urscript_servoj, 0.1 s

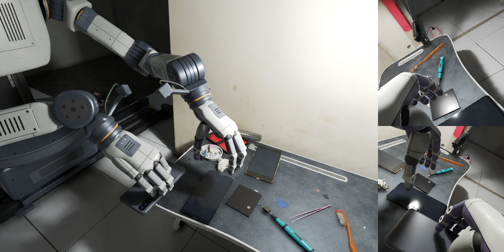R joints 55 16 -64 81 -149 62 -122, 650 25 320, 1 26 -97, 99 10 4, 50, tips 17 15 125, 21 71 125, 3 88 126, -13 86 121, -27 78 109. L joints 57 17 -45 62 33 -61 35, 753 125 344, 5 -18 -98, -100 -2 -5, 78, tips 15 0 125, 21 -93 126, 4 -93 125, -13 -93 122, -27 -95 107. Torso joints 154. Camera 931 -235 692, -48 70 -53, 82 57 0
servoj([0.9613, 0.2770, -1.1182, 1.4066, -2.5940, 1.0800, -2.1294]) # right
rq_move(122) # right
set_thumb([0.017, 0.015, 0.125]) # right
set_index([0.021, 0.071, 0.125]) # right
set_middle([0.003, 0.088, 0.126]) # right
set_ring([-0.013, 0.086, 0.121]) # right
set_little([-0.027, 0.078, 0.109]) # right
servoj([0.9870, 0.2954, -0.7879, 1.0897, 0.5835, -1.0650, 0.6033]) # left
rq_move(47) # left
set_thumb([0.015, 0.000, 0.125]) # left
set_index([0.021, -0.093, 0.126]) # left
set_middle([0.004, -0.093, 0.125]) # left
set_ring([-0.013, -0.093, 0.122]) # left
set_little([-0.027, -0.095, 0.107]) # left
set_torso([0.154])

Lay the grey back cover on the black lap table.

servoj([0.9933, 0.1746, -1.1969, 1.3204, -2.6347, 1.0590, -2.0459]) # right
rq_move(163) # right
set_thumb([0.016, 0.029, 0.123]) # right
set_index([0.021, 0.072, 0.125]) # right
set_middle([0.004, 0.077, 0.124]) # right
set_ring([-0.013, 0.083, 0.121]) # right
set_little([-0.028, 0.078, 0.109]) # right
servoj([1.0806, 0.3204, -0.7954, 1.1050, 0.6049, -1.2051, 0.5464]) # left
rq_move(46) # left
set_index([0.021, -0.094, 0.125]) # left
set_little([-0.027, -0.094, 0.107]) # left
